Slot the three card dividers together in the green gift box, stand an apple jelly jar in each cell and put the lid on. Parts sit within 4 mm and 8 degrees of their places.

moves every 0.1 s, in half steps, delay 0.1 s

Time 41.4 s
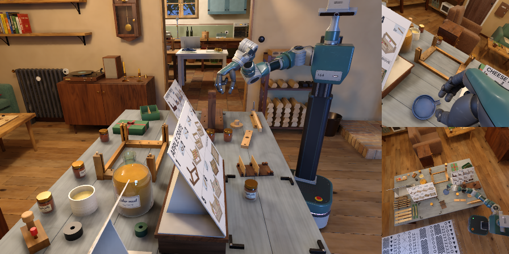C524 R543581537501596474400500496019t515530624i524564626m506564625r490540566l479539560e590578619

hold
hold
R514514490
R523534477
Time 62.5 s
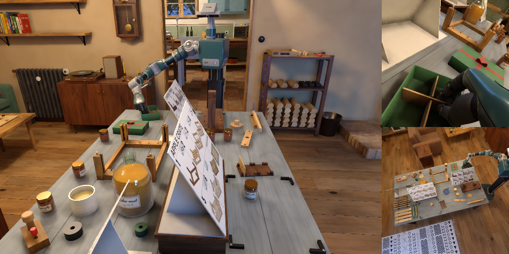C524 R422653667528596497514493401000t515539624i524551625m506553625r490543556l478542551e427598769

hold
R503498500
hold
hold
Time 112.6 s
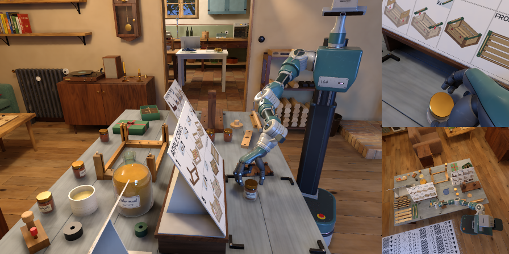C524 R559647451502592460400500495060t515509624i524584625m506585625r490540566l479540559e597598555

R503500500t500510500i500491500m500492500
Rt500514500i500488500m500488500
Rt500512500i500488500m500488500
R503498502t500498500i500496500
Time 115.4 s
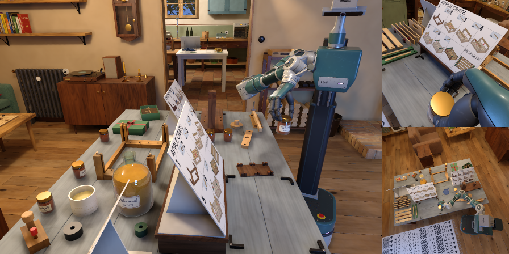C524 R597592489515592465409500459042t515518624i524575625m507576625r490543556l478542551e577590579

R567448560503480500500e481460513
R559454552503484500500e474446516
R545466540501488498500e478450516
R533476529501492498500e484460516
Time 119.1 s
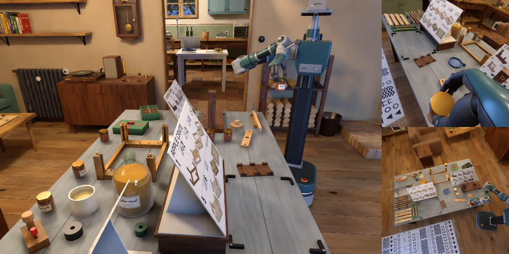C524 R627581603521593469417500444042t516518624i524575625m507575625r490543556l478542551e584577680

B436478502
B440479502
B444480502
B449482502
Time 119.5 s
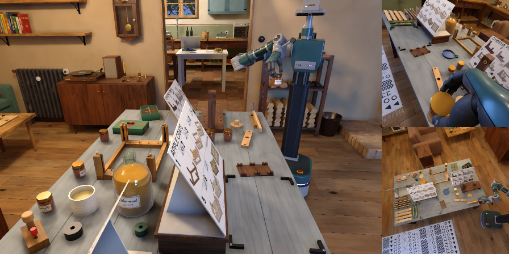C524 R630581630521593469418500443042t516518624i524575625m507575625r490543556l478542551e587577707

B454484502
B460486501
B466488501
B473490501
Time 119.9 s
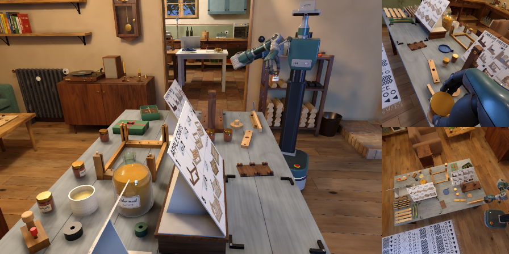C524 R633581650521593469418500443042t516518624i524575625m507575625r490543556l478542551e589577727

B480493501
B487495500
B494498500
B498498500
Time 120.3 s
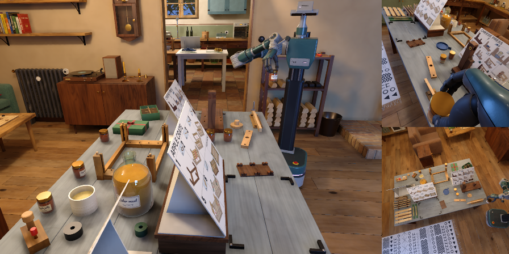C524 R634581659521593469418500443042t516518624i524575625m507575625r490543556l478542551e590577737

B501496501
B502491501
Rt501520496 B503486500
B503481500
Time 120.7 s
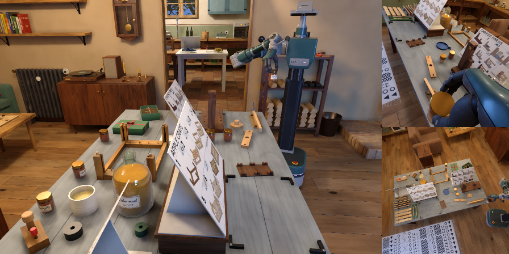C524 R633581659521593469418500443042t516518624i524575625m507575625r490543556l478542551e588577737

B503477501
B504473501
B505470501
B506466501
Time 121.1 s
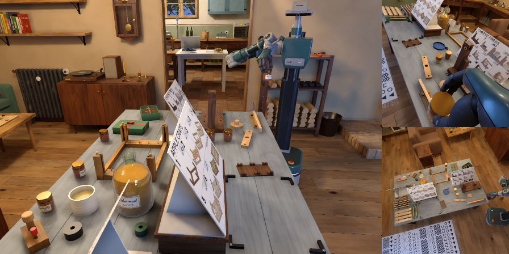C524 R624581662522593469418500442042t515518624i524575625m507575625r490543556l478542551e580577740

B507463502
B507459502
B507457501
B508454501
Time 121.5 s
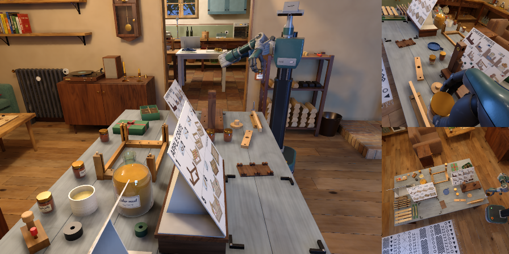C524 R610581666522593469418500442042t515518624i524575625m507575625r490543556l478542551e565577743

R503498502 B509451501
B509448502
B509446502
B510445502
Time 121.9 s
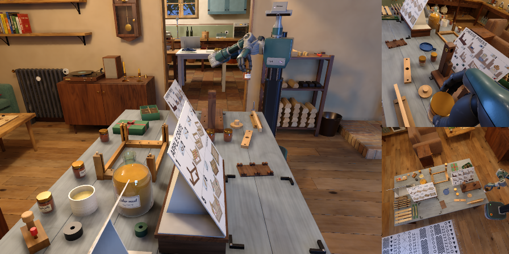C524 R591581670522593469419500442042t515518624i524575625m507576625r490543556l478542551e546577748

B510444502
B510443502
B510441503
B511441502
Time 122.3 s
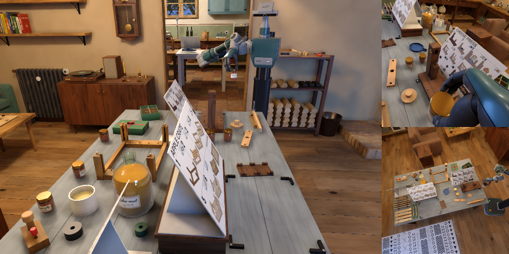C524 R569581675522593470419500441042t515518624i524575625m507576625r490543556l478542551e524577753

B511441502
B510441502
B510441503
B510442502
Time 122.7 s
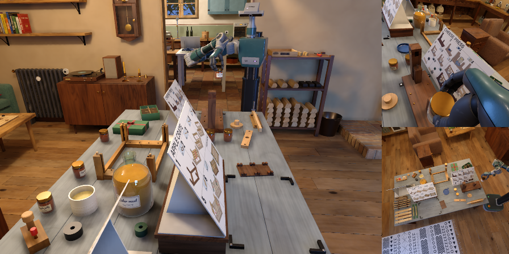C524 R545581681522593470419500441042t515518624i524575625m507576625r490543556l478542551e500577758

B510444502
B509445502
B509447502
B509449502
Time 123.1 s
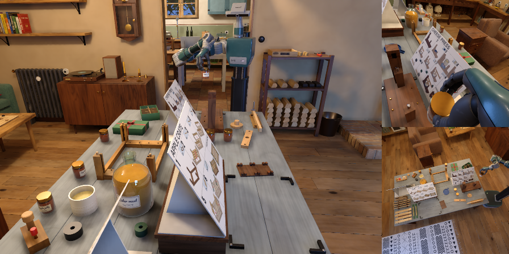C524 R523581686522593470420500440042t515518624i524575625m507576625r490543556l478542551e477577762

B509452502
B508454502
B508457501
B507460501
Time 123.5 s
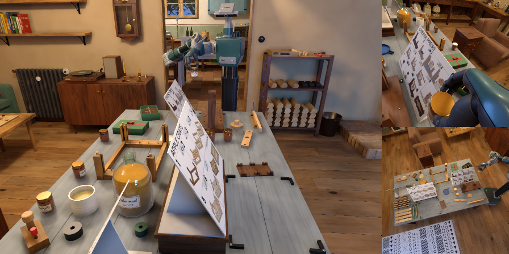C524 R504581690523593470420500440042t515518624i524575625m507576625r490543556l478542551e457577766

B506463501
B505467501
B505471501
B505475501
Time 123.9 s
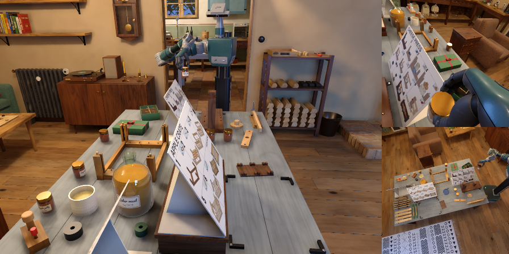C524 R489581693523593470420500440042t515518624i524575625m507576625r490543556l478542551e442577769

B504478501
B503482501
Rt503520496i498489499 B502487501
B502492500
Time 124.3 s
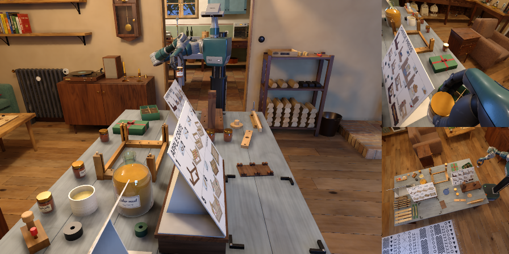C524 R480581695523593470420500439042t515518624i524575625m507576625r490543556l478542551e433577771

B501496500
hold
hold
hold
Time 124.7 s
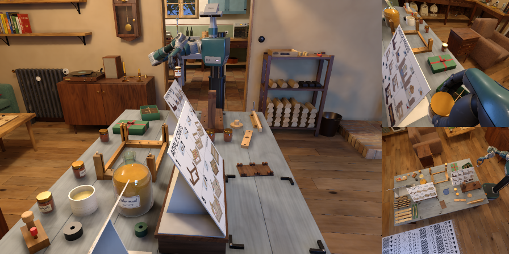C524 R478581695523593470421500439042t516518624i524575626m507575625r490543556l478542551e431577771

hold
hold
hold
hold
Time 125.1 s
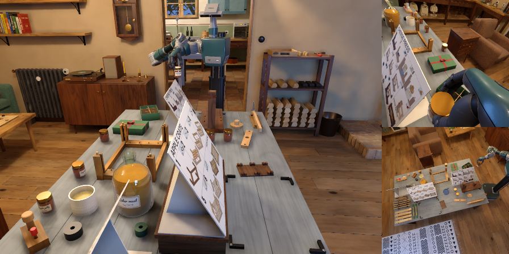C524 R478581696523593470420500439042t516518624i524575626m507575625r490543556l478542551e431577771

R487508501500508500500e494492515
R471520499500516500500e487486528
R451530499500524500500e486494537
R442538498498528499500e490504535
R435544498497534500500
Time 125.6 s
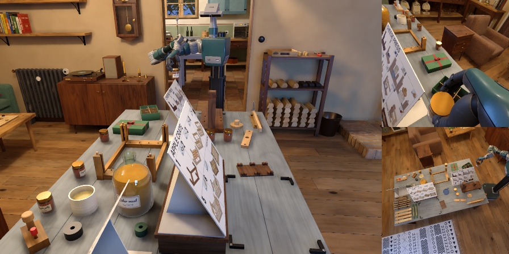C524 R472585695520593468415500447042t516518624i524575626m506575625r490543556l478542551e429576775

R434544497497536500500t501520496i499489498m499491498
R434544497499538502500
R435544495500538500500
R432546496500536500500
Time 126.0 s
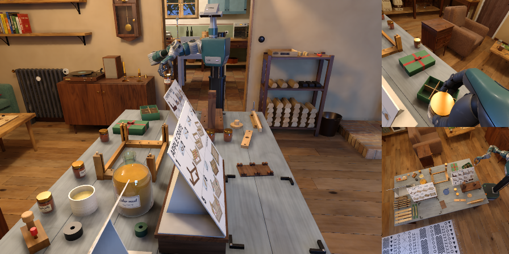C524 R458594694512592463405500470042t516518624i524575626m506575625r490543556l478542551e428579781

R427548495497536500500
R422552496499536502500
R417554495499536502500
R417554495499536502500e504512505
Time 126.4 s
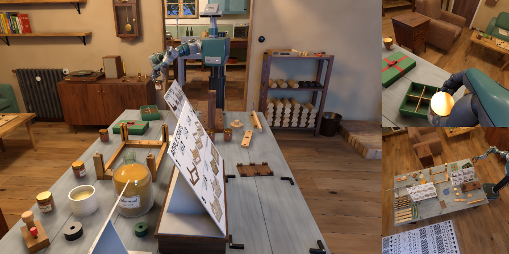C524 R442605692502592461400500495042t516518624i524575626m506575625r490543556l478542551e429583783

R420552495497536500500e504508498
R426550494497536500500
R430552494499536502500
R446554496499530502500
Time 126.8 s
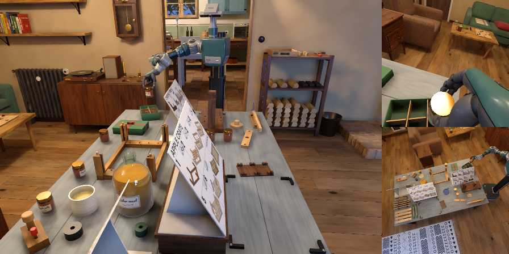C524 R424616690492592460402501520042t516518624i524575626m506575625r490543556l478542551e430585783

R464554499499520502500
R483548500t500520496
R496538502
R502520501
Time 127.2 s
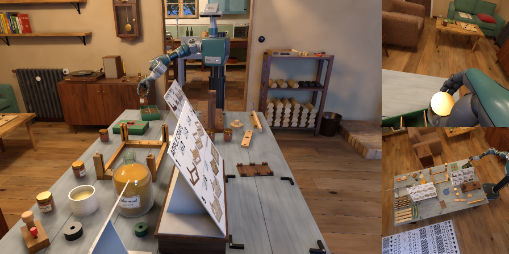C524 R415628689486591462406500535042t515518624i524575626m506575625r490543556l478542551e432590781

hold
hold
hold
hold
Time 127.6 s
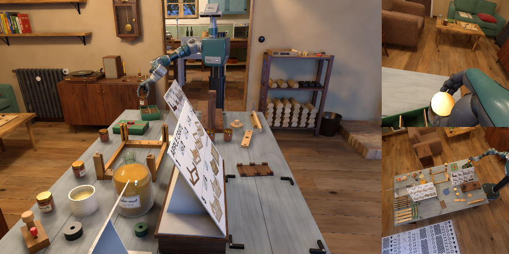C524 R415631689486591462406500535042t514518624i524575626m506576625r490543556l478542551e432591781

hold
R502494501
hold
hold
Rt503520496
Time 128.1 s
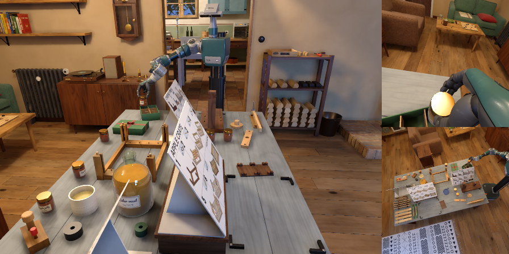C524 R415630689486591462406500535042t514518624i524575626m506576625r490543556l478542551e432591781

hold
R504498501500502500500
R504502501
R504506501
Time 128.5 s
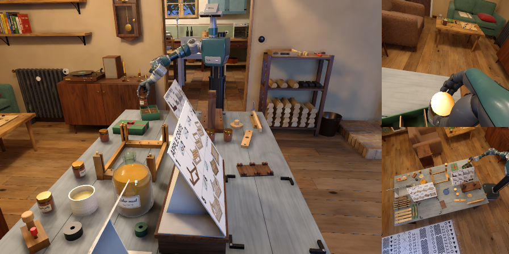C524 R415630689486591462407500536042t515518624i524575626m506575625r490543556l478542551e432591781

R504508501500502500500
R504510501
R503510502
R503510502
